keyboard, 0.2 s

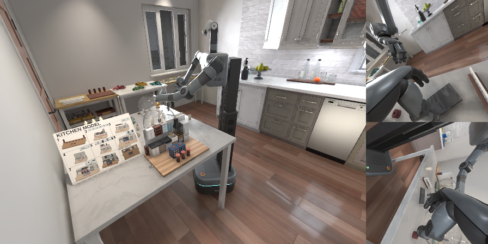R -126 537 1720, -61 77 -22, 34 0 -94, 44, tips 17 16 124, 26 77 125, 6 77 125, -13 40 67. L -159 591 1505, 1 100 1, -44 1 -90, 71, tips 17 -3 124, 28 -90 125, 6 -91 124, -13 -40 67. Base. Camera 1524, -2 45 89, 100 5 0

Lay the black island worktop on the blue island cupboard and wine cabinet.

L> f2
